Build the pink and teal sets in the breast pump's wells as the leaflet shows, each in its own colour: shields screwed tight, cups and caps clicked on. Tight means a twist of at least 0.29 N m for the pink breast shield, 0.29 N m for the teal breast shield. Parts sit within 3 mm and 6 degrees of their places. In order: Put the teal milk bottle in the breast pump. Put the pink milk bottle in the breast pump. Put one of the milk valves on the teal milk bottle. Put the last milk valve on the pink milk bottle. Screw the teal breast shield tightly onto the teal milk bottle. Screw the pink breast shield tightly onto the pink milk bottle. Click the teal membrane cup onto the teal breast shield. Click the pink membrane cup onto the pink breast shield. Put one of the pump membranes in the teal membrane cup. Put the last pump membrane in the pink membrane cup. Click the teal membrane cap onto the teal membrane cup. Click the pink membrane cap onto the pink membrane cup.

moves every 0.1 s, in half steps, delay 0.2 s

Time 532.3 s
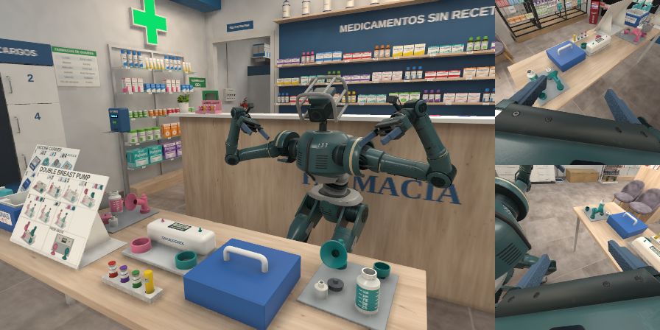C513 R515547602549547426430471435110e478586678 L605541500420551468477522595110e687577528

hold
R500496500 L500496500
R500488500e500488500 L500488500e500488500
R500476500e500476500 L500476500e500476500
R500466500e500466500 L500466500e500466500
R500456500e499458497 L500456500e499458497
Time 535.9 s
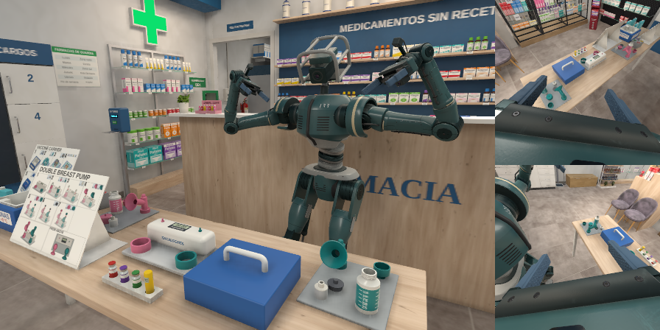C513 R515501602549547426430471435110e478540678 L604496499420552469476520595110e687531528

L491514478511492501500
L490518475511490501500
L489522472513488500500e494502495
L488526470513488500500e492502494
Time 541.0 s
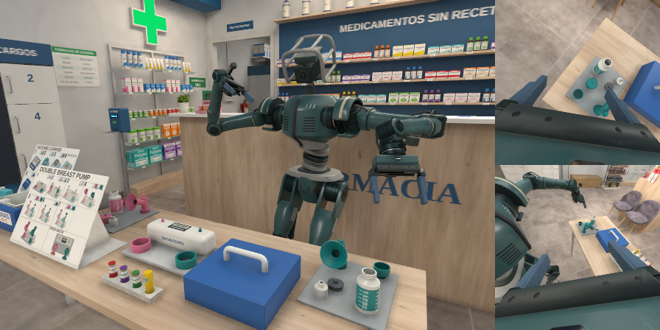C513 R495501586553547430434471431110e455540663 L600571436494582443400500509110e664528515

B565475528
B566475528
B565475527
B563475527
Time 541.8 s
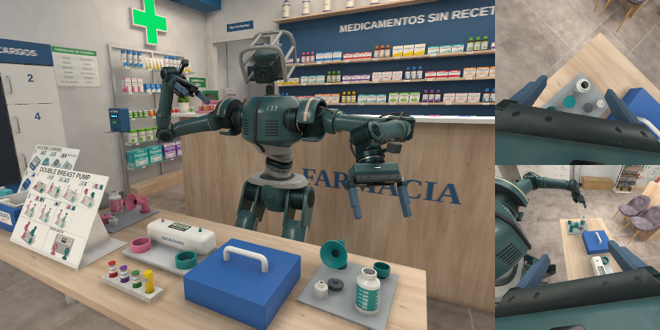C513 R451501545564547439446471421110e401540615 L579571414504582443400500493110e630528502

B536486515
B527489512
B518492508
B509496504
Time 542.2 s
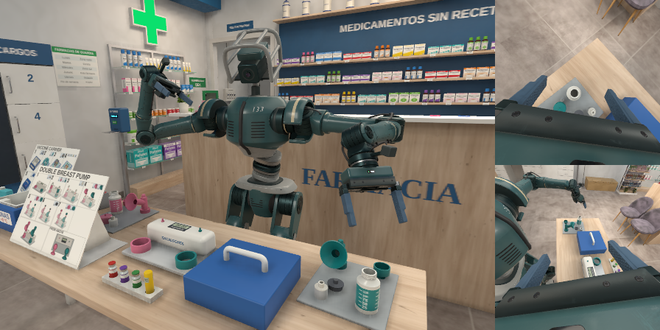C513 R439501530567547443450471418110e383540596 L573571406507582443401500488110e618528496

hold
hold
hold
hold
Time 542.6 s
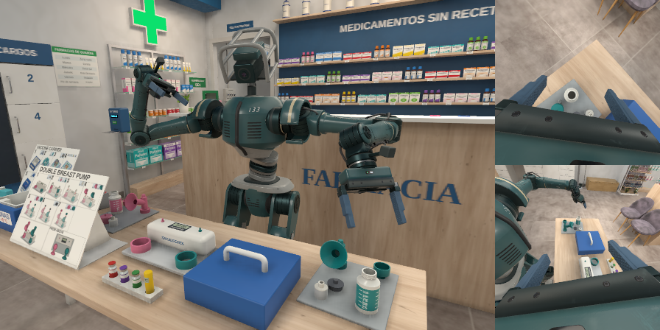C513 R437501527568547443451471418110e379540590 L572571404507582443401500487110e615528494

R496504500500502500480 L500506500500500500480
R478522509504516502500 L497532505504500500500
R455544516509530504500 L495564511508500502500
R436562522513542506500e507518605 L493590514511500501500
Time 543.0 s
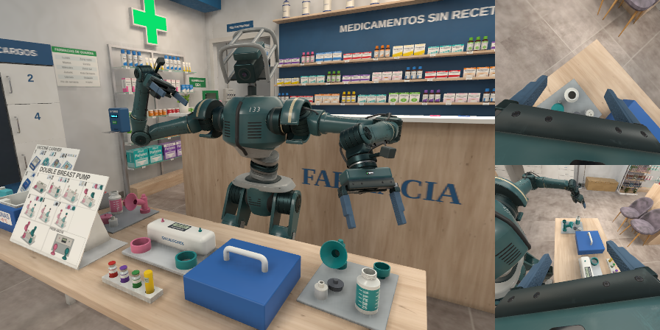C513 R436502528567547442450471419100e379540591 L572572404507582443401500487104e615528494

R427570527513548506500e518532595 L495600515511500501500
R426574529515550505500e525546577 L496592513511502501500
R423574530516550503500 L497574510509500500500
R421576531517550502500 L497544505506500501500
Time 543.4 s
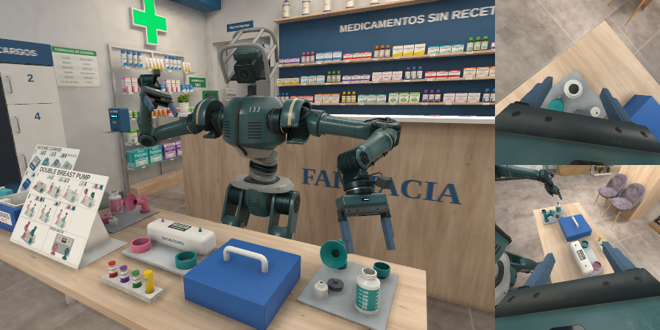C513 R422515533544554429428475436090e380545610 L571591407506586450401500487090e614531493

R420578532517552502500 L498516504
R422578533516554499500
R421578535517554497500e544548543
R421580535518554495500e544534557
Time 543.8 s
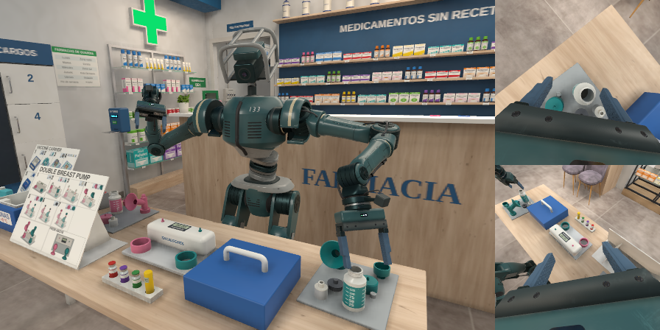C513 R406531540516564424409480464090e388558619 L570599408506588453401500488090e613534492

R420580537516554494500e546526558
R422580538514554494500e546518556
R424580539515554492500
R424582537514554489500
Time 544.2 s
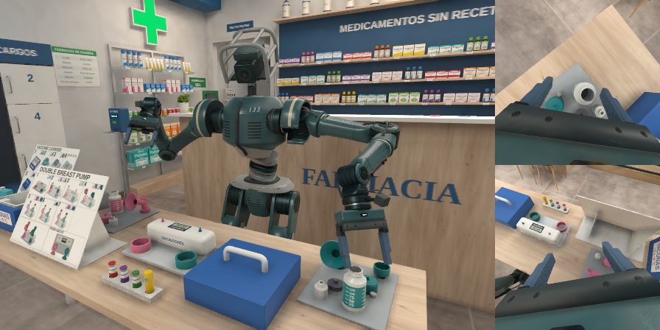C513 R389548547489572431401485500090e397567629 L570599408506588453401500488090e613534492

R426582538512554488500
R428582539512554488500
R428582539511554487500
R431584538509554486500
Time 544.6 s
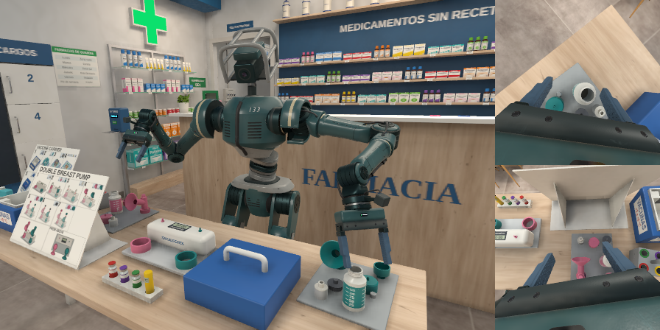C513 R373565556471579447407491537090e406571637 L570599408506588453401500488090e613534492

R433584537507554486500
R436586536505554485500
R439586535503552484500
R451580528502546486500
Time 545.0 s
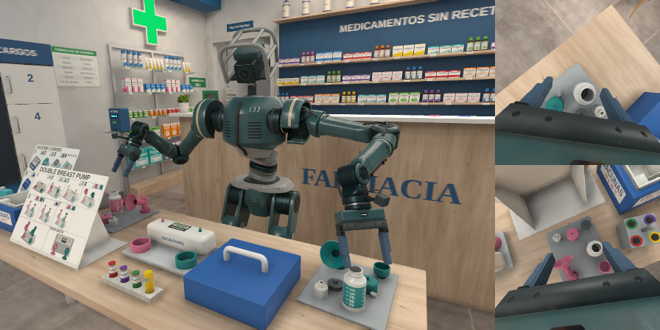C513 R359582564462586466428496569090e410574638 L570599408506588453401500488090e613534492

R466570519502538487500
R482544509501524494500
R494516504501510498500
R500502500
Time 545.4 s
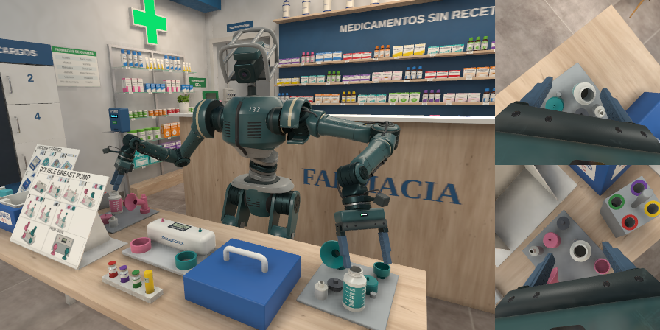C513 R350598570462590479452500588090e412577636 L570599408506588453401500488090e613534492

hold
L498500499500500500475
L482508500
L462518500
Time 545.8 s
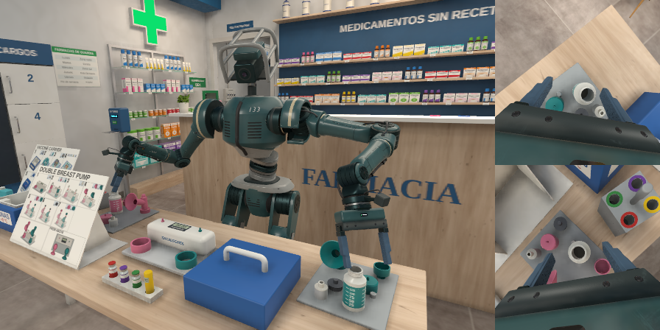C513 R349599570461590481454500589090e412578635 L570599408506588453401500488089e613534492

L464538501
L483554498
L497556501
L500544500
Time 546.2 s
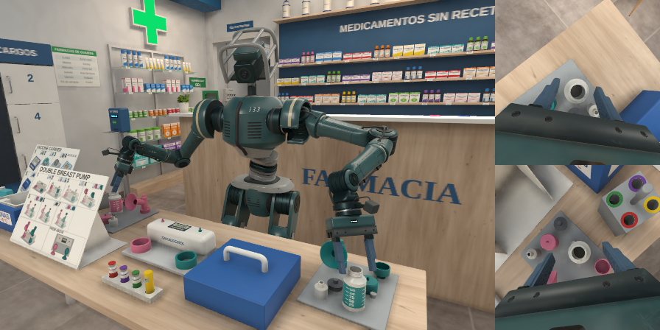C513 R349599570462590480454500589090e412578635 L564604408506588453401500488065e610537489

L500526500
hold
hold
L500500500500500500460
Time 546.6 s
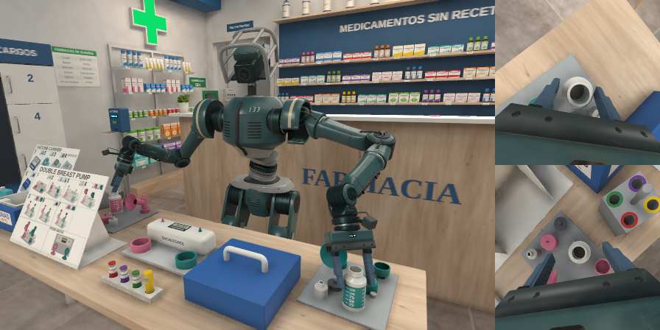C513 R349599570461590480454500589090e412578635 L564612408506588453401500488065e608541488

L500500500500500500460
L500500500500500500460
L500500500500500500460
L500500500500500500490
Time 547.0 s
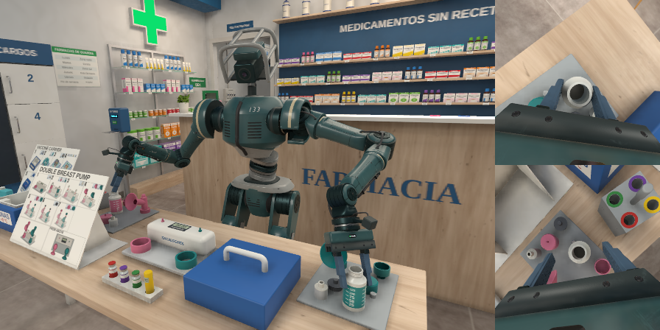C513 R349599570461590480454500589090e412578635 L564612408506588453401500488051e608541488

L500500500500500500490
L500500500500500500490
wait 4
L497468501500504500500
L492434503500510500500
L474410512500516500500
L454408522500520500500
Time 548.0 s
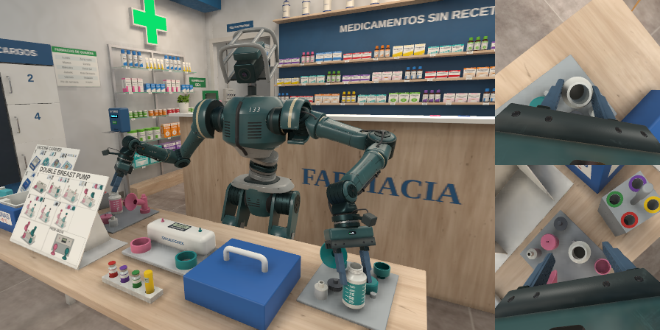C513 R349599570461590480454500589090e412578635 L564606409504588453400500491050e610538489

L436420531500524500500
L422434538500524500500
L410448543502524501500
L405458545502524501500
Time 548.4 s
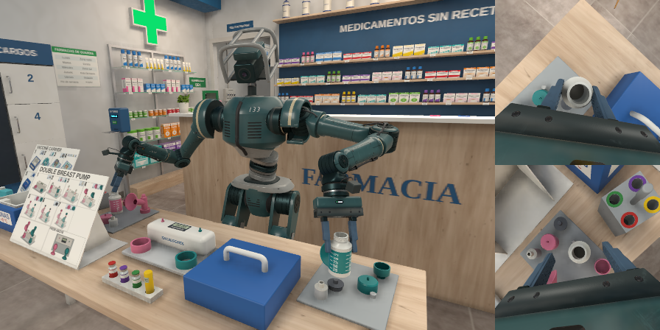C513 R349599570461590480454500589090e412578635 L553590414498588452400500505050e611535490

L401468548500526500500e469508472
L401474550500526500500e464510469
L401480550500524500500e456520468
L400486552500524500500
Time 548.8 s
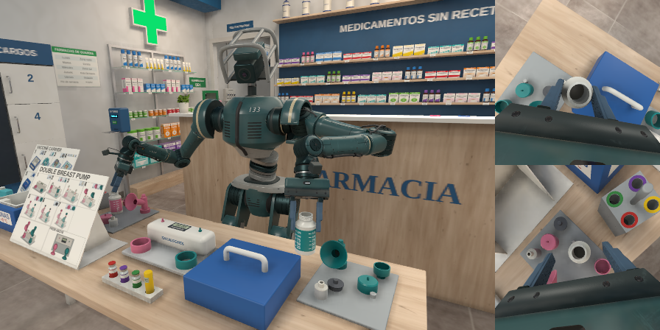C513 R349599570461590480454500589090e412578635 L533581424489588454403500523050e606536486

L397492552500524500500
L398494551502524501500
L398496551502524501500
L399500553500526500500
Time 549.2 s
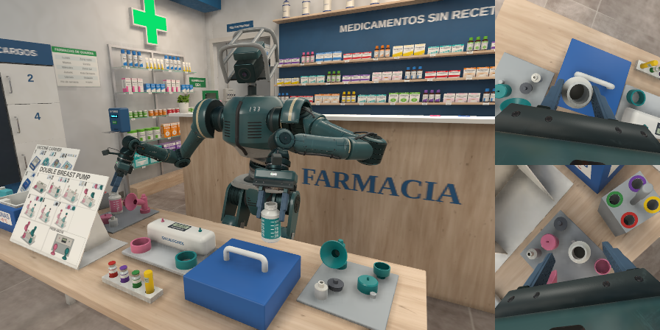C513 R349599570461590480454500589090e412578635 L512578435481588457408500540050e596541478

L399504553500526500500
L399506553500524500500
L397510552499524502500e418514481
L400514552499524502500
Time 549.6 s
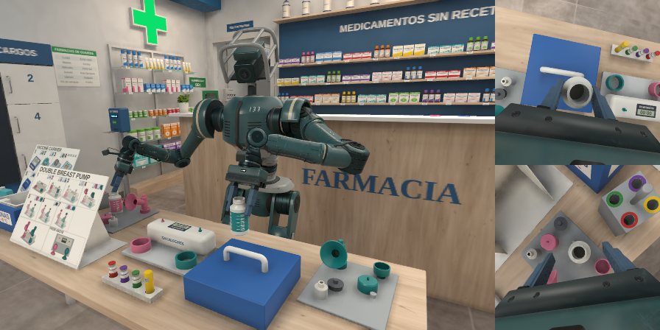C513 R349599570461590480454500589090e412578635 L490579446474588461417500556050e580547472

L402518551502524501500
L405524550500524500500
L423530540500522500500
L446532529499516502500
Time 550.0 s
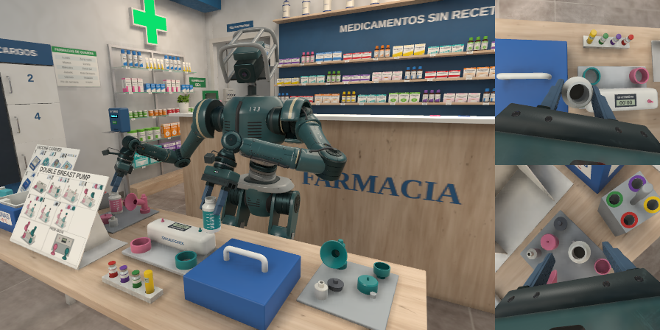C513 R349599570461590480454500589090e412578635 L469582457467588467429500570050e563550469

L473520514
L491508505
hold
hold
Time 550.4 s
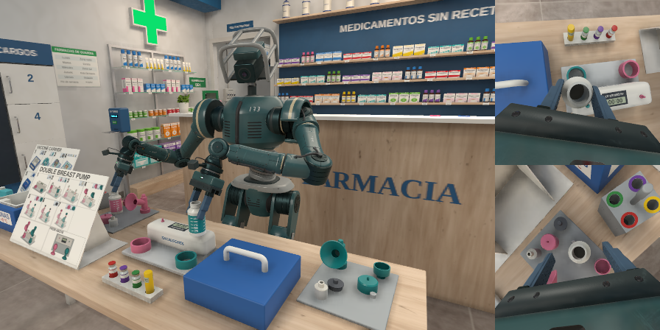C513 R349599570461590480454500589090e412578635 L459587462464588469435500576050e553553469

L502500501
hold
hold
L501500498501502498500
hold
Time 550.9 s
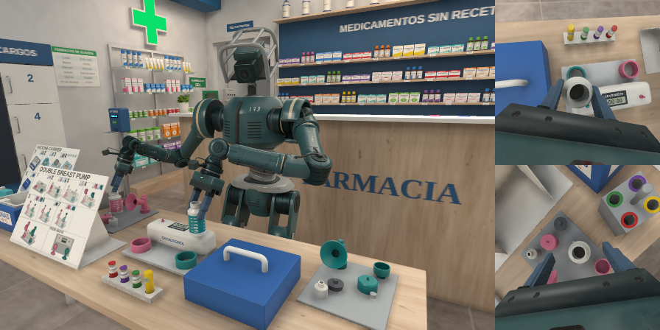C513 R349599570461590480454500589090e412578635 L459587462464588469435500576050e553553470

L500500500500500500500
hold
hold
L478504485
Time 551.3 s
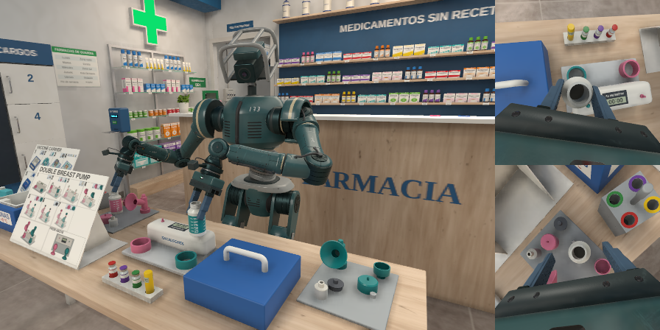C513 R349599570461590480454500589090e412578635 L459587462464588470436500577050e553553469

L458510471
L456524468
L466536475
L480546486
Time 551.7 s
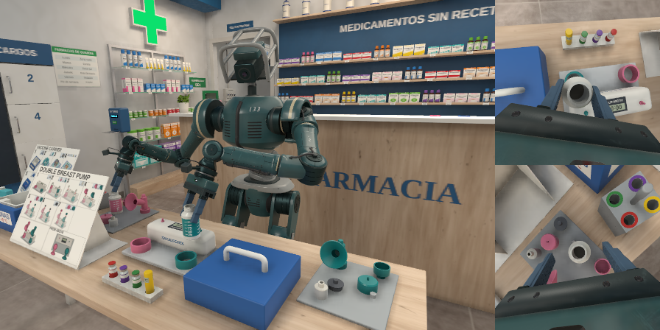C513 R349599570461590480454500589090e412578635 L454589458464588470436500577050e549553470

L493550497
L500550500
L501542498
L500534500
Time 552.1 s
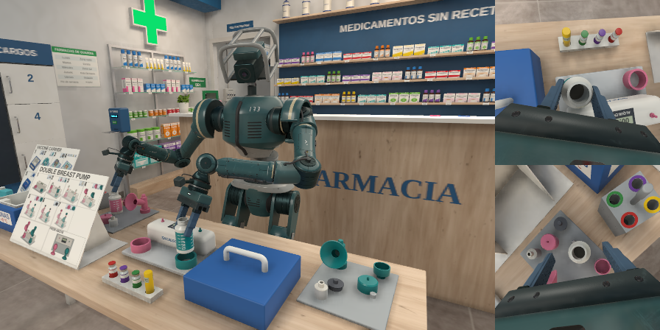C513 R349599570461590480454500589090e412578635 L450599456464588470436500577050e545557471

L500526500
L500522500
L500522500
L500522500
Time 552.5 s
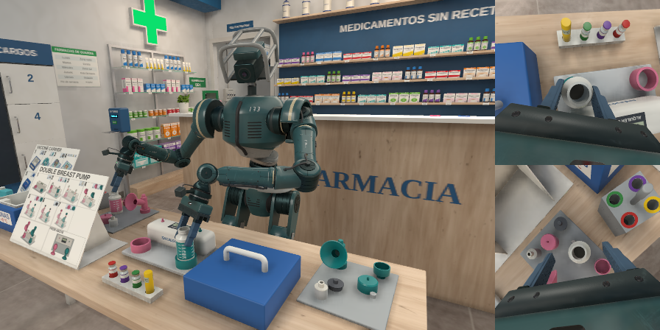C513 R349599570461590480454500589090e412578635 L450606456464588470436500577050e545560473

L500520500
L502514501
hold
hold
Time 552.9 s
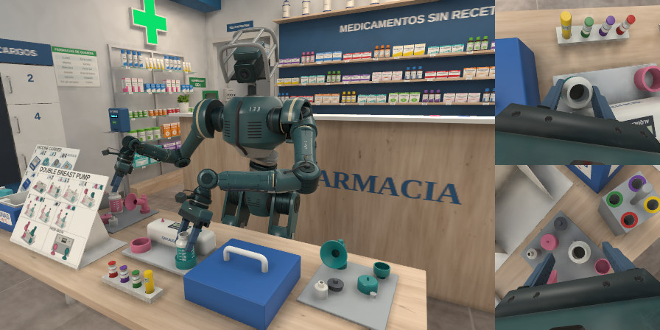C513 R349599570461590480454500589090e412578635 L450609455463588469436500577050e546561474

L502510501501500498515
hold
hold
hold
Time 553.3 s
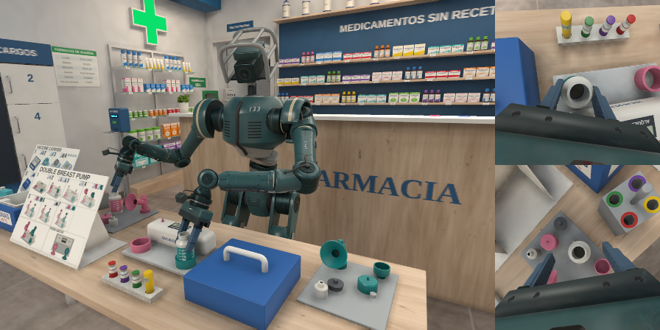C513 R349599570461590480454500589090e412578635 L450610456464588470436500577056e546561474

R500502500500500500475 L500492500
R496520498 L500462500
R493540497 L501428498
R495550497 L509416495500496500500
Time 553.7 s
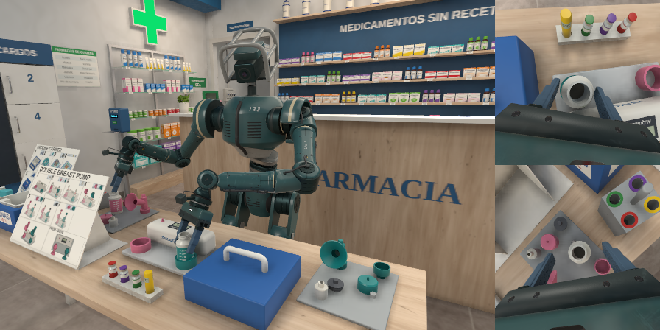C513 R349599570461590480454500589085e412578635 L450609456464588470436500577065e546562474

R498550499 L525422490500490500500
R500542500 L558440477500482500500
R501532498500500500460 L587456467503478499473
R500518500500500500460 L602472458503476499500
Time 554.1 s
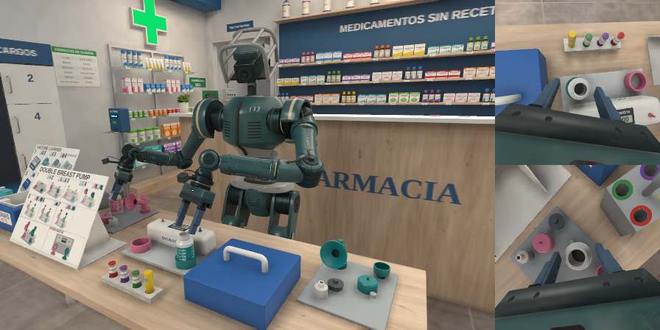C513 R348611569462590481454500589065e416580635 L456591453466588467431500572065e550555470

R500506500500500500460 L607482458501476498500
R500500500500500500460e504506495 L609492459500476500500
R500500500500500500490e504506495 L609496457500476500500
R500500500498500499490e503504499 L609502457501476498500
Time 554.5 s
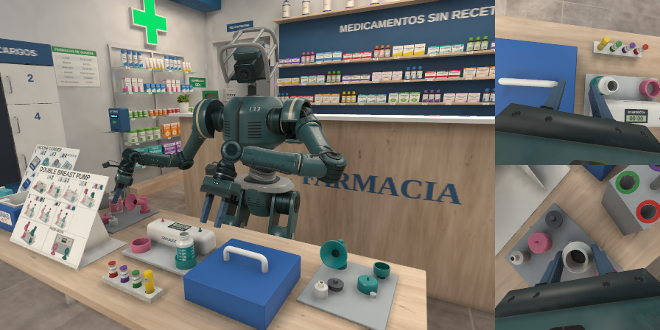C513 R348613569462590481454500589051e416581635 L479587444472588462419500559038e568552470

R500500500500500500490 L609504457501476498500
R500502500500500500500 L609508457501476498500e582474524
L609512457500476500500
L607516458500476500500
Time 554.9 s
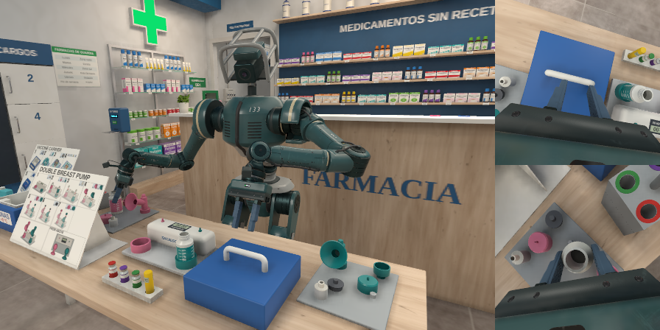C513 R348613569462590481454500589051e417582635 L502588435480589458410500544038e586547475

L606520460501476498500
L606526460501476498500
L606532460500476500500
L601542462500476500500
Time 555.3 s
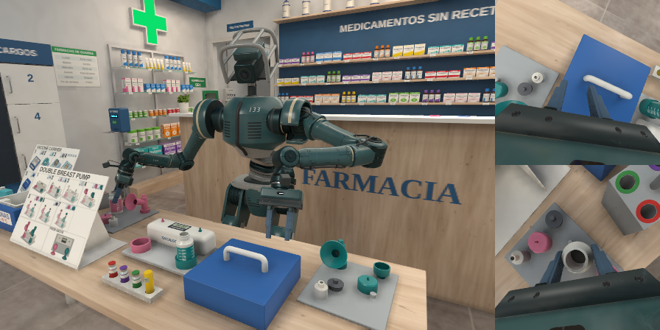C513 R348613569462590480454500589051e417582635 L522591428487589456404500529038e597544480

L593552465500476500500
L570562474501480498500
L545560484501484498500
L519538493500490500500
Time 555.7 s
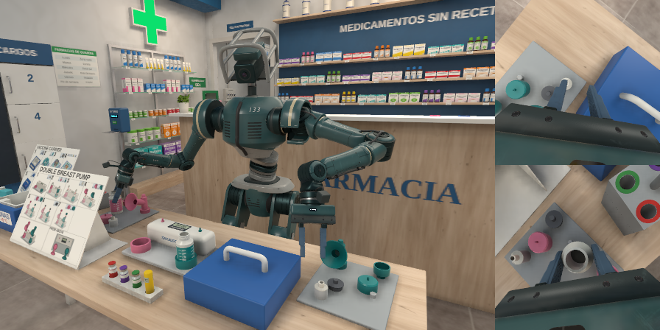C513 R348613569462590480454500589051e417582635 L544603420495589455401500510038e607541487

L505514498
hold
hold
R500472496500498500500
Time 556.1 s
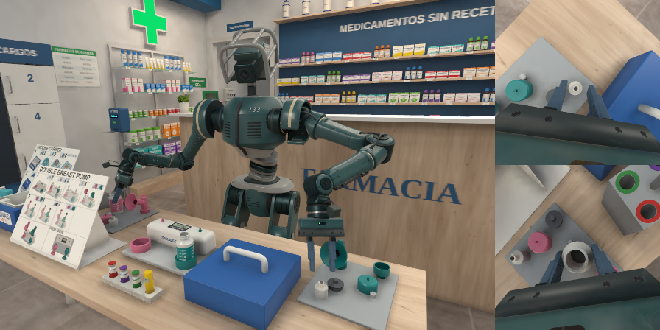C513 R348613569462590480454500589051e417582635 L546608419497589455400500506038e607542487

R503440488500494500500
R509422467500488500500
R521426443500482500500
R527436422500480500500
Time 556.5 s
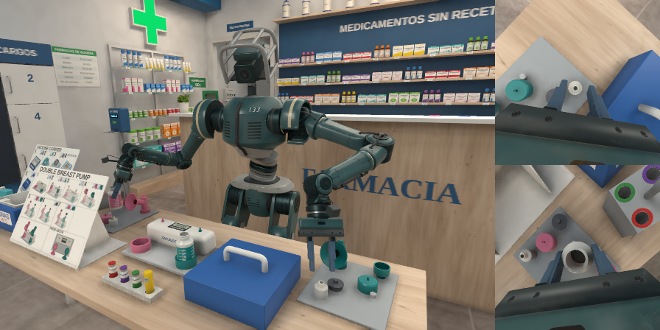C513 R349605567462590479451500587051e414580634 L546608419497589455400500506038e607542487

R531448413500480500500
R535458408500480500500
R539464406498480499500e451470450
R543472405498480499500e457474446
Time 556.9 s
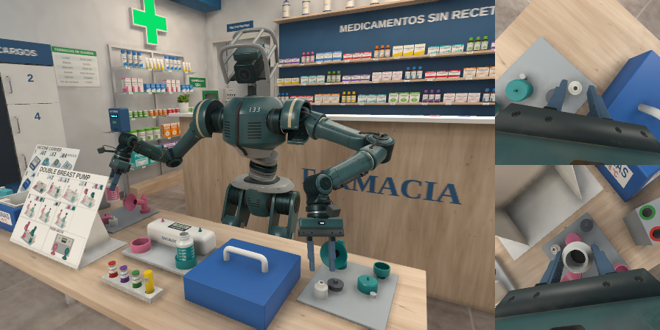C513 R356591548466590474438499578051e401574624 L546608419497589455400500506038e607542487

R549476408500480500500e466484437
R557480410500480500500e470484437
R562484412498482499500e479490434
R567486417498480499500e485492435
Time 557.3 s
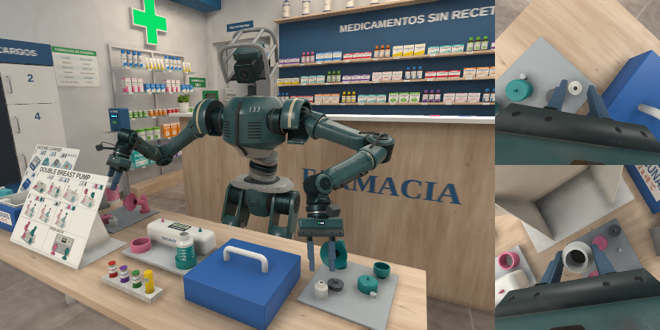C513 R365586531470590470429499570051e394570615 L546608419497589455400500506038e607542487

R574490420498480499500e489494435
R578492426498480499500e492490438
R582496431498480499500e497494437
R587498435498480499500e499492437
